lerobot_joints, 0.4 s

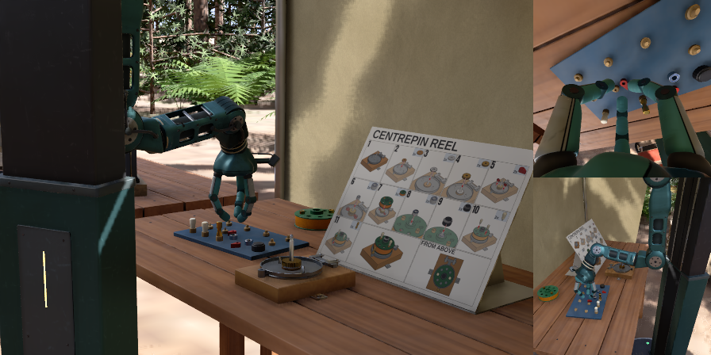R joints 26 -11 110 25 -68 140, 360 -84 57, 0 1 -100, -98 -21 0, 24, tips 0 -22 152, 16 10 153, -17 10 153. Torso joints 826. Base. Camera -1225 -934 477, 88 43 -18, 44 -90 1
{"j1.pos": 25.5, "j2.pos": -11.0, "j3.pos": 110.5, "j4.pos": 25.4, "j5.pos": -68.1, "j6.pos": 139.6, "grip.pos": 16, "thumb_x.pos": 0.0, "thumb_y.pos": -21.8, "thumb_z.pos": 152.3, "index_x.pos": 16.5, "index_y.pos": 9.5, "index_z.pos": 152.8, "middle_x.pos": -16.9, "middle_y.pos": 9.7, "middle_z.pos": 152.8, "t1.pos": 826.2, "forward.pos": 0.0, "left.pos": 0.0, "turn_left.pos": 0.0}

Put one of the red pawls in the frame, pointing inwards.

{"j1.pos": 22.3, "j2.pos": -13.1, "j3.pos": 110.0, "j4.pos": 17.1, "j5.pos": -60.2, "j6.pos": 153.4, "grip.pos": 5, "thumb_x.pos": 0.0, "thumb_y.pos": -14.3, "thumb_z.pos": 152.3, "index_x.pos": 8.7, "index_y.pos": 4.9, "index_z.pos": 152.3, "middle_x.pos": -9.1, "middle_y.pos": 5.1, "middle_z.pos": 152.3, "t1.pos": 826.2, "forward.pos": 0.0, "left.pos": 0.0, "turn_left.pos": 0.0}
